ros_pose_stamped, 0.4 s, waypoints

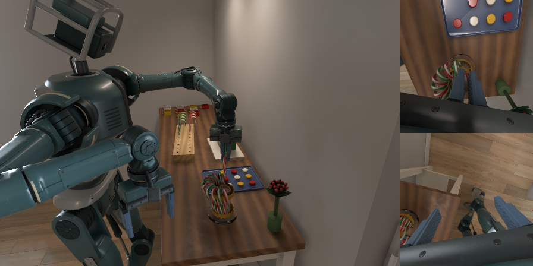R 301 -344 240, 0 0 -100, -77 -64 0, 96. L 493 31 208, 1 0 -100, 99 -14 1, 8. Base. Camera 458 -819 679, -6 91 -40, 100 6 -3
right_pose: {position: {x: 0.3014, y: -0.3443, z: 0.2403}, orientation: {x: -0.906, y: 0.423, z: -0.002, w: 0.001}}
right_gripper: {position: 0.0961}
left_pose: {position: {x: 0.4929, y: 0.0308, z: 0.2084}, orientation: {x: 0.754, y: 0.657, z: 0.002, w: 0.005}}
left_gripper: {position: 0.0082}
base: {forward: 0.0000, left: 0.0000, turn_left: 0.000}

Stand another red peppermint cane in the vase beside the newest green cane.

right_pose: {position: {x: 0.3015, y: -0.3445, z: 0.2399}, orientation: {x: -0.906, y: 0.423, z: -0.002, w: 0.001}}
left_pose: {position: {x: 0.4915, y: 0.0311, z: 0.1513}, orientation: {x: 0.754, y: 0.657, z: 0.002, w: 0.005}}
left_gripper: {position: 0.0074}
